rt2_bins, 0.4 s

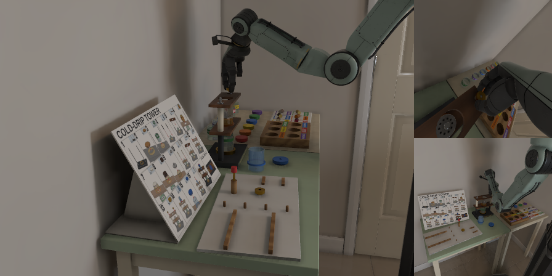R 448 -505 250, 1 0 -100, -20 -98 0, 22, tips 20 34 149, 31 75 150, 8 76 150, -14 52 67. Base. Camera 1053 879 529, -33 -89 -30, -94 35 -1

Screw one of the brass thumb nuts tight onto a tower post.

0 131 117 128 128 128 133 191 129 124 128 128 132 128 128 131 128 128 128 128 128 128 128
